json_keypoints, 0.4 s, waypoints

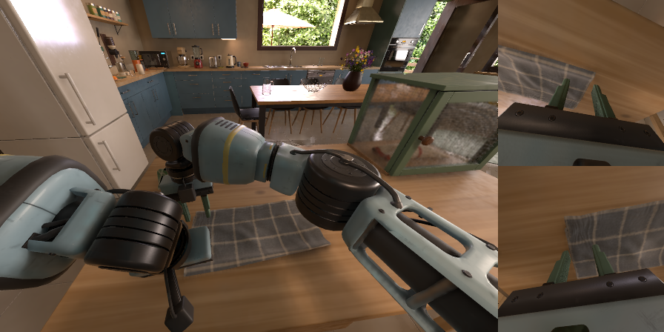R 542 83 854, -12 -6 -99, 8 -100 5, 42. L 422 84 855, 31 -2 -95, -8 100 -5, 42. Base. Head -8 35. Camera 235 -12 1215, 81 -11 -57, -14 -99 0
{"right": {"points": [556.6, 90.8, 973.0, 539.6, 114.3, 852.5, 544.6, 52.5, 855.7]}, "left": {"points": [384.3, 86.7, 968.6, 419.1, 115.0, 853.0, 424.2, 53.0, 856.2]}, "base": [0.0, 0.0, 0.000], "head": [-0.140, 0.610]}

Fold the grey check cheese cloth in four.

{"right": {"points": [568.4, 94.3, 933.4, 559.0, 119.8, 812.4, 560.0, 57.8, 815.2]}, "left": {"points": [400.9, 97.6, 929.4, 434.9, 122.0, 812.7, 436.0, 59.8, 816.7]}, "base": [0.1, -0.2, 0.000], "head": [-0.140, 0.612]}
